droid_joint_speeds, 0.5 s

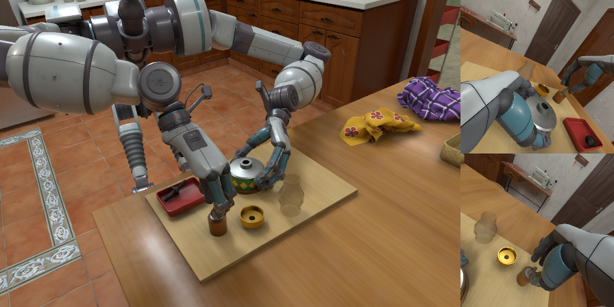R joints 147 31 -112 109 -117 60 -101, 783 15 918, 6 2 -100, 98 18 6, 23, tips 21 37 154, 34 80 155, 9 81 155. L joints 55 67 -32 131 46 -30 94, 658 149 866, 17 -87 -47, -98 -19 -1, 84, tips 22 -7 153, 30 -111 155, 6 -111 155. Torso joints 294. Base. Camera 1278 -120 1388, -77 28 -57, 38 92 -7

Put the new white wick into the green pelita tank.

[-0.05, 0.00, -0.02, 0.01, -0.07, -0.01, 0.04, 0.85, 0.000, 0.002, 0.000, 0.000, -0.002, -0.002, 0.000, -0.005, -0.001, 0.00, 0.00, 0.00, 0.00, 0.00, 0.00, 0.00, 0.42, 0.000, 0.000, 0.000, 0.000, 0.000, 0.000, 0.000, 0.000, 0.000, 0.000, 0.000, 0.000, 0.000]
